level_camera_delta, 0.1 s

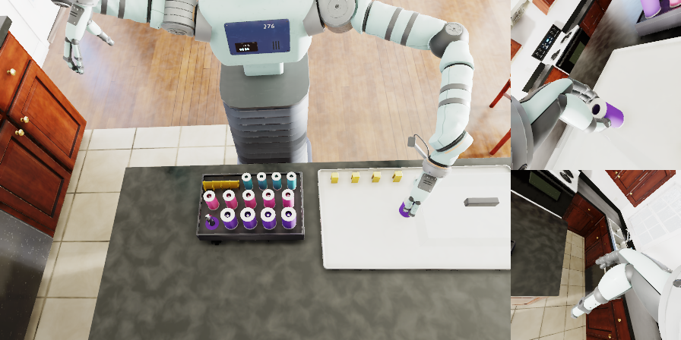R -427 580 633, 0 100 0, -58 0 -82, 81, tips 13 -10 103, 18 89 104, 3 90 105. L 327 942 390, -1 100 0, 47 0 88, 33, tips 13 -17 104, 18 -63 105, 3 -63 105. Base. Camera 1046, -8 88 47, 100 10 0

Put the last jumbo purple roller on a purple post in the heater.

R500500501500500500500 L494454500500500500485t501488497i500509499m500504499 B500500500
